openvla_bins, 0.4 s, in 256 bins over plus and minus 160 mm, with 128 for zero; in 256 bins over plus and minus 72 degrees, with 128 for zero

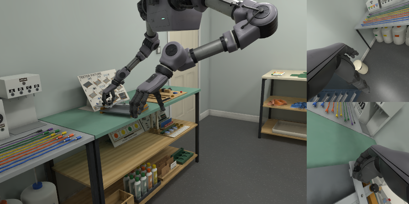R -319 6 1821, 5 97 25, -92 14 -35, 17, tips 15 31 124, 22 62 125, 5 64 126, -12 42 56, -27 39 53. L -19 31 903, 4 97 26, 91 -14 38, 96, tips 15 12 123, 26 -105 124, 5 -106 125, -16 -106 122, -40 -102 103. Base. Camera 541, -4 -97 -26

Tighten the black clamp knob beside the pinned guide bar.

128 128 127 130 162 137 6 128 128 128 128 128 128 128 128 128 128 128 128 128 128 128 128 128 128 128 128 128 255 128 128 128 128 128 128 128 128 128 128 128 128 128 128 128 128 128 128
